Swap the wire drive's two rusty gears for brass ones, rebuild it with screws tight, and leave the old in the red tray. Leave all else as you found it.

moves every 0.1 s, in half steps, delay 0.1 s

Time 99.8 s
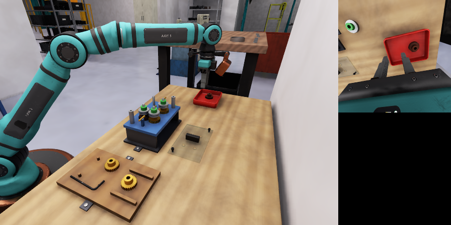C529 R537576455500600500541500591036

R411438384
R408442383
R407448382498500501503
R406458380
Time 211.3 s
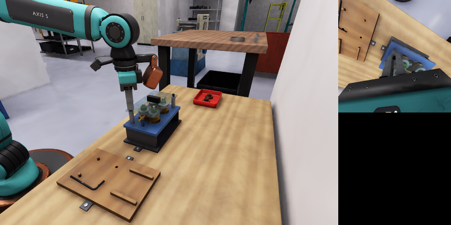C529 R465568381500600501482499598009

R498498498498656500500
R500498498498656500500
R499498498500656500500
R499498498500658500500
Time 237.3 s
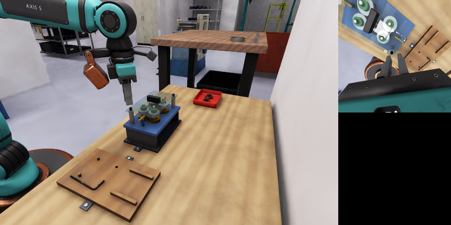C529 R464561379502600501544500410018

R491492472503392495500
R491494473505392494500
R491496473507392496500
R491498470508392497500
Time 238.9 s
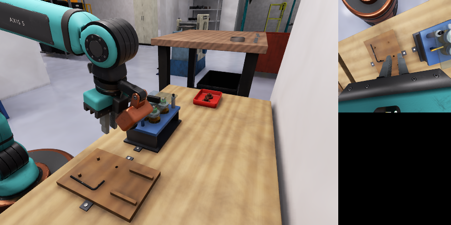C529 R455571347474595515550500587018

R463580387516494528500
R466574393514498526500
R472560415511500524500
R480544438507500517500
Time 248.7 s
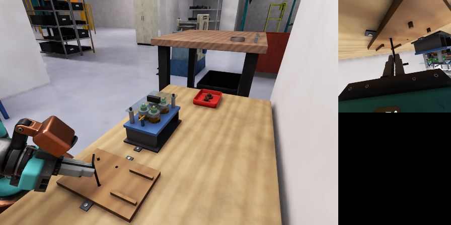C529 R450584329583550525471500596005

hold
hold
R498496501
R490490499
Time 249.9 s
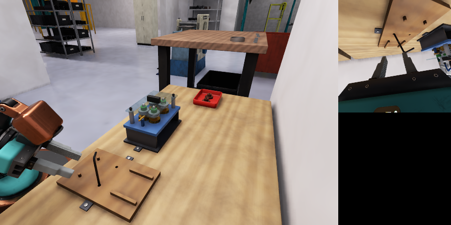C529 R443575326579561506494499600042

R502474500502554526497
R504480504504552524500
R505486507506552523497
R504490509507552523500
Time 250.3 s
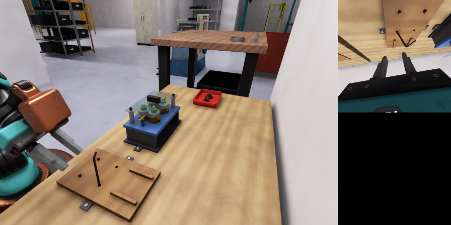C529 R443571326566573483525499597036

R506496513510558526497
R508500514513564529500
R511504519518570529497
R512508525524576530500
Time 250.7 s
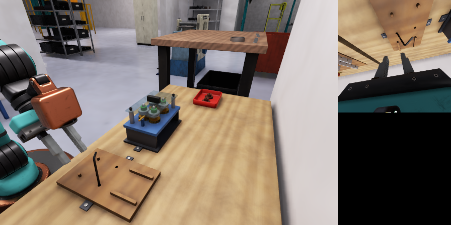C529 R444570327551581472549499587033

R514510531528582529500
R516512537532584528500
R517512538533580523500
R515512536531570518500
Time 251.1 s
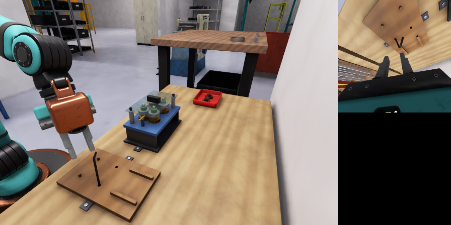C529 R447572331525592469580499560030

R511508529525554512500
R507504519
R501500509509516505500
hold
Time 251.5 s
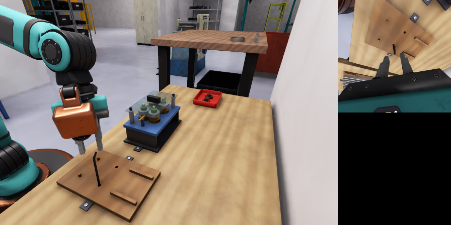C529 R449574336508597477595499531030

R500498500502502501500
hold
hold
R498510499501502498500
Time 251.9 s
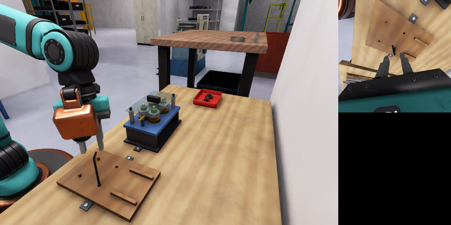C529 R449574336506597478596500528030

R499524496501506498500
R500544492
R503558488499506498500
R501558488
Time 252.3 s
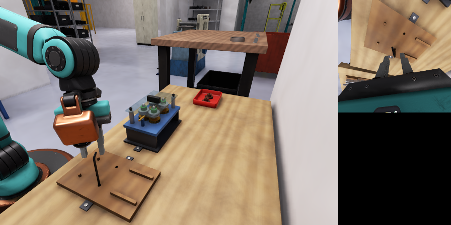C529 R449578336507597478596499526030

R501550490
R500530494500502500500
hold
hold
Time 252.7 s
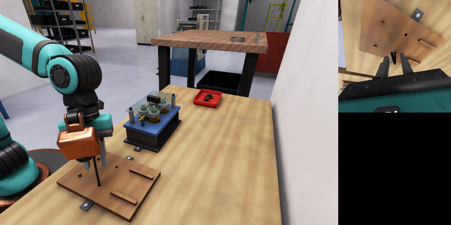C529 R450586334507597478597499525030

hold
R500498502500500500470
hold
hold
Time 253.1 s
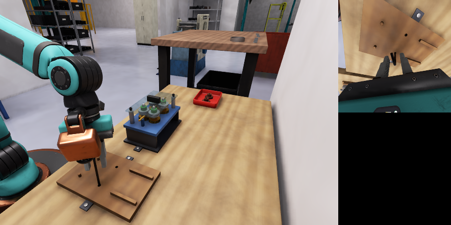C529 R450586334507597478597499524018

R498498500
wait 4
R498498500
hold
hold
R498484500
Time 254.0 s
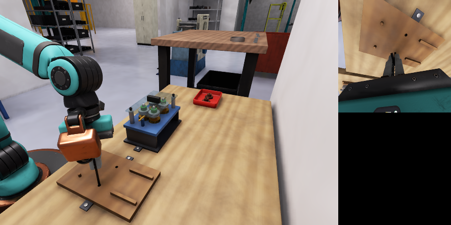C529 R450586334506597478597499524005

R498468501
R497434503502500500500
R497406505506500501500
R496378507514500503500
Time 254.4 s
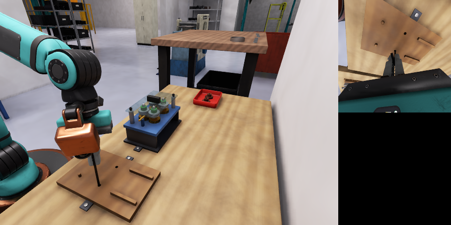C529 R450579334506598479597499525005

R497364505519500505500
R497354505523500506500
R499354506525496508500
R502366517522474510500
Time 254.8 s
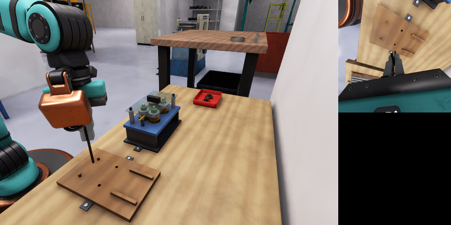C529 R449561335504599488597499524005

R507386531518446509500
R514418546512414508500
R518446557509390505500
R520470563505376503500
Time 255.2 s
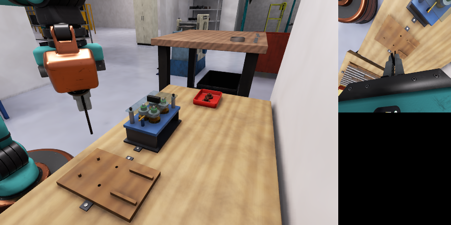C529 R451543340501600498582500557005

R520486565503370502500
R521494566503368500500
R521498568500366500500
R523498567502366499500
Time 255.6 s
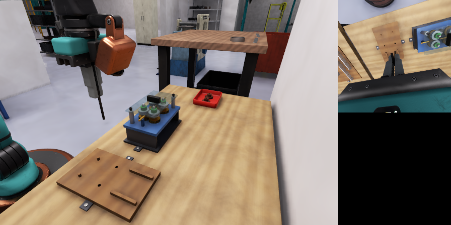C529 R455542350500600500526500597005

R522498567500366500500
R521498566502366500500
R522498566500366500500
R521498566502366501500
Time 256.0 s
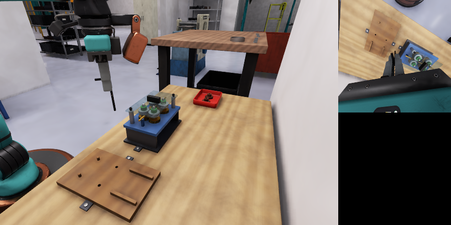C529 R458542359500600500464500593005

R521498566500366500500
R521498565502366501500
R522500567500366500500
R521504565502368499500
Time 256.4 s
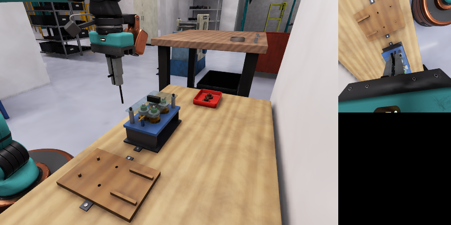C529 R462542369500600500412500547005

R520510563502376499500
R515518546502404500500
R508522530500438500500
R503518514500468500500
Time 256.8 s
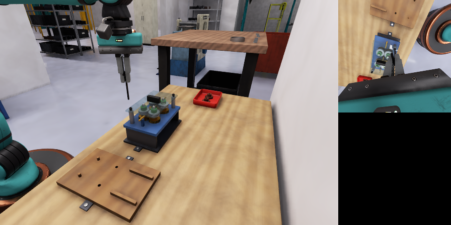C529 R465544378500600500401500487005

hold
hold
hold
hold
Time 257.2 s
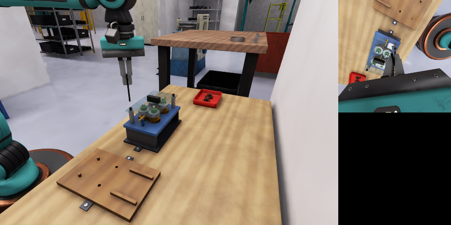C529 R465546380500600500402500478005

hold
R498502500
R498506500
R498510500
R496512499
R496514499
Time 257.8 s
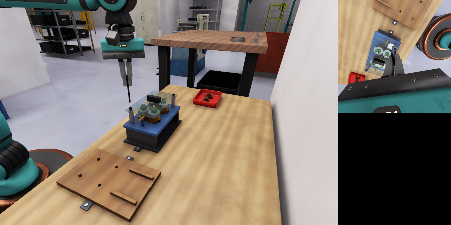C529 R465547380500600500402500478005

R498514498
R498514498
R498514498
R498512500
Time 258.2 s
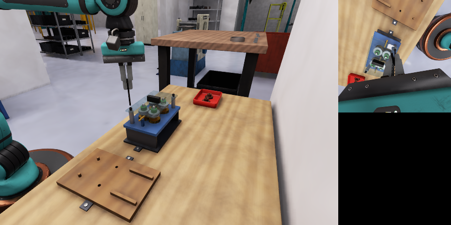C529 R465550379500600500402500478005

R498512500
R498512500
R498512500
hold
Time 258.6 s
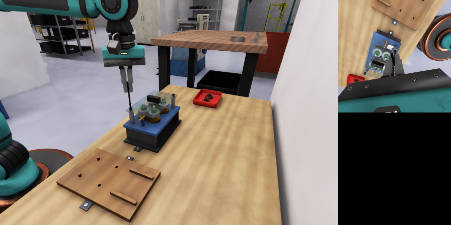C529 R465552379500600500402500478005

R498498500
hold
hold
hold
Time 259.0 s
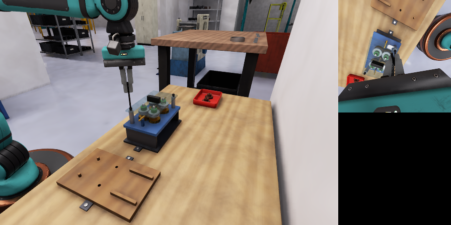C529 R465552379500600500402500478005

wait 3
R496498499500512500500
R496500499500528500500
R494502499500542500500
R494502499500550500500
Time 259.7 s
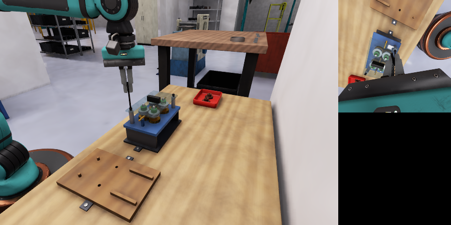C529 R465552379500600500401500485005

R494502499500554500500
R494502500500554500500
R494500500500556500500
R494502501500556500500
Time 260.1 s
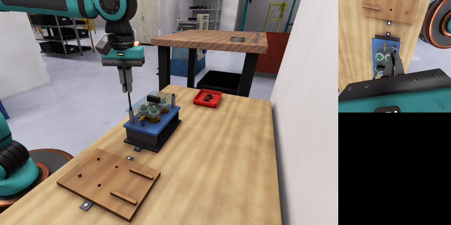C529 R464552379500600501401500513005

R494502501500556500500
R494502501500556500500
R494502502498556501500
R494502502498556501500
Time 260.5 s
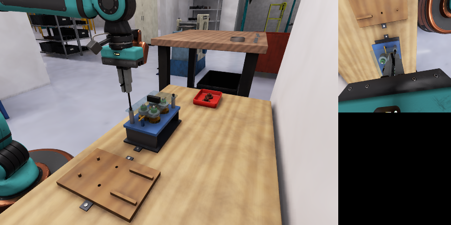C529 R464552379500600501408500538005

R495502503500554500500
R494502501500554500500
R494502502500554500500
R494502502500556500500
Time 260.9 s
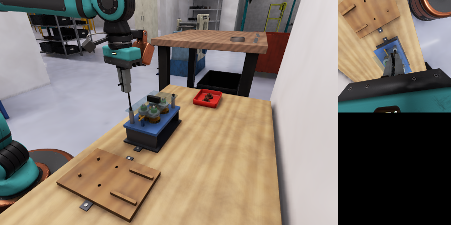C529 R463552380500600500422500563005

R494502503500556500500
R494502503500556500500
R495504503499556502500
R495504504499556502500
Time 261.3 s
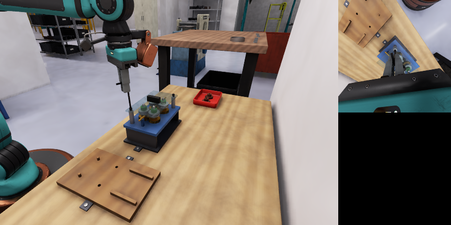C529 R463552380501600501447500585005

R495502504499556502500
R496502503501556503500
R497504503501556503500
R497502503502556501500
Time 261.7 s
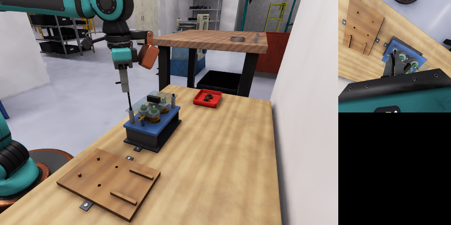C529 R463552381501600500471500596005

R497502503500556500500
R497504504500554500500
R498502504500554502500
R498502504500554502500
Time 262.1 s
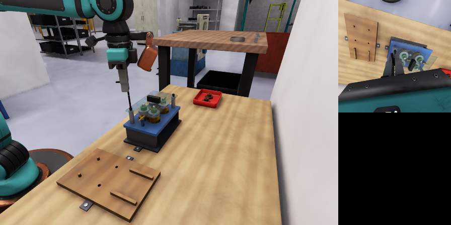C529 R463552381501600500500500600005

R498504504500556502500
R499502504500556500500
R499502504500556500500
R499502504500556500500
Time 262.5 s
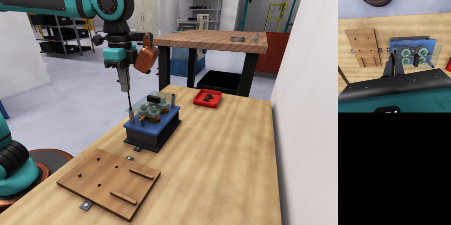C529 R463552382501600500532500595005

R500502504500556500500
R500500504500556500500
R499500503500556500500
R499502503500554500500
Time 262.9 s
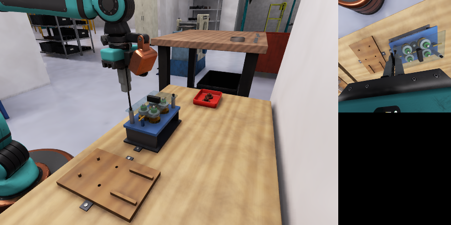C529 R463553383501600500555500583005

R501502502501554502500
R501502501500554500500
R501502501501556501500
R500502503500556500500
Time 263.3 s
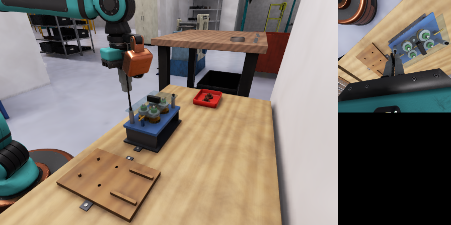C529 R463553383500600500579500562005

R500502503500558500500
R501502503500556500500
R502502501500550500500
R502502501499538502500
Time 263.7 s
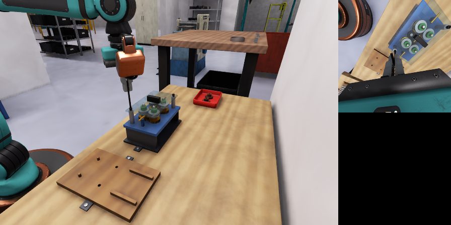C529 R464553383501600500592499540005

R500502500499530502500
R500502500499524502500
R499502502500522500500
R498498500500498500500
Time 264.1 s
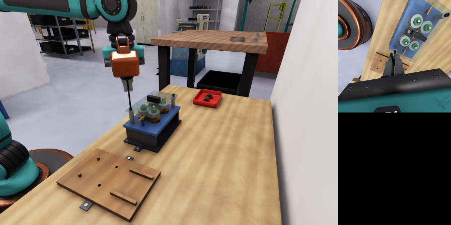C529 R464553383500600500597500523005

hold
hold
hold
hold
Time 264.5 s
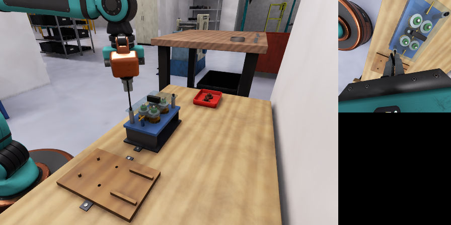C529 R464553383500600500597500524005

R498498501500490500500
R496498501498484500500
R496496501498484499500
R496494499
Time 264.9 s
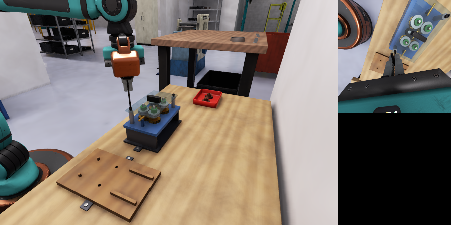C529 R464553383500600500596500527005

R498488499
R498482499
R498470499
R499460502500496500500
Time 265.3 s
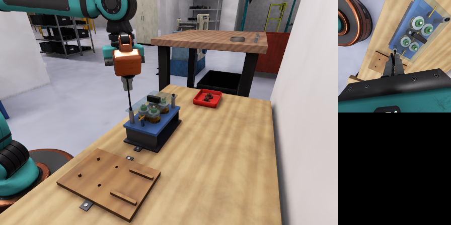C529 R464552383500600499595500532005

R508452507500476500500
R518450515500450500500
R532458522500416500500
R542468529502390501500
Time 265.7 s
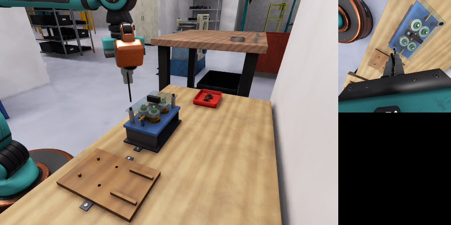C529 R465545384500600499591500541005

R550480534502372501500
R554488536502364501500
R553494536502362499500
R552496537502362499500
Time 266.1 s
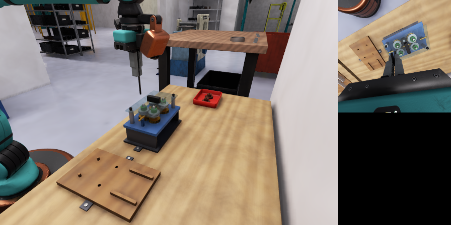C529 R472542389499600500551500586005

R553496536501362497500
R555496535502362500500
R555498537500360500500
R554498537500360500500
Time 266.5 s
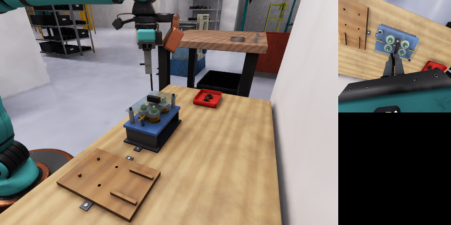C529 R481541395500600500480500598005

R552498536500360500500
R553498536501360498500
R553498537501362499500
R553500536502362499500
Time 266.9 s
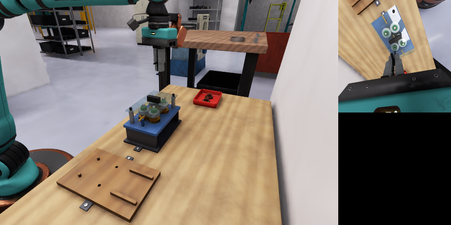C529 R491541401500600500414500551005

R554506534500362500500
R550510532500370500500
R538518525500398500500
R522522516500434500500
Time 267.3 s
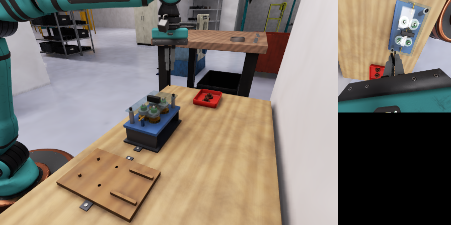C529 R498542406500600500401500489005

R511518507500466500500
hold
hold
hold
